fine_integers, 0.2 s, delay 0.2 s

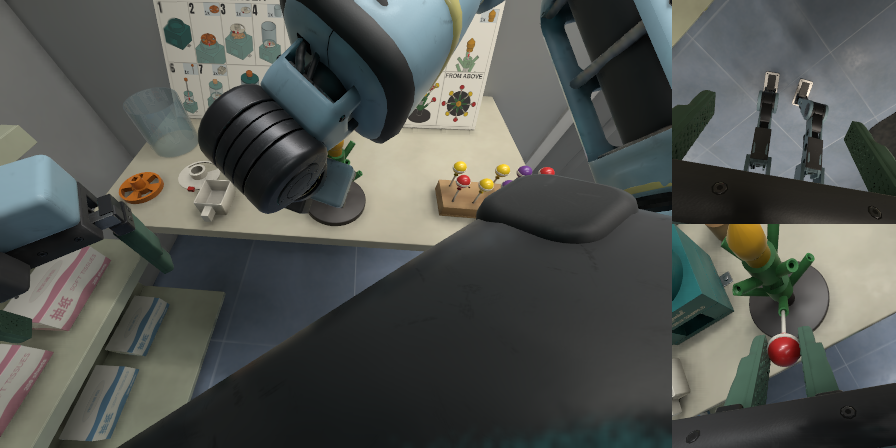R 421 -171 159, 43 -44 -79, -79 -60 -10, 25. L 363 104 221, 0 0 -100, 0 -100 0, 110. Base. Camera 169 -39 454, 48 -31 -82, -54 -84 0
42089,-17098,15946,24747,-12898,9202,2488,36323,10367,22119,31411,17,3,11000,0,0,0

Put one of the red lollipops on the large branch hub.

42956,-17906,14340,24747,-12893,9204,1996,36298,10385,22104,31411,17,2,11000,8,-8,-1
